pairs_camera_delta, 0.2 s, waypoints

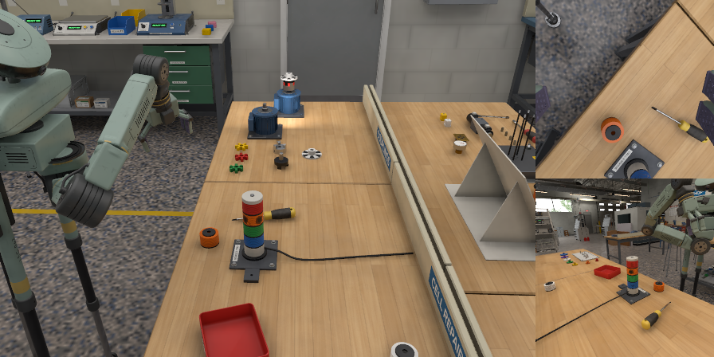R -287 -111 1339, 0 64 77, 77 -49 41, 120. Base. Camera 848, -2 -87 -49

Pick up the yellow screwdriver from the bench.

position x=+0 y=+0 z=+0 rotation rx=+0.0 ry=+0.0 rz=+0.0 | base forward=+43 left=+26 turn_left=+0.0
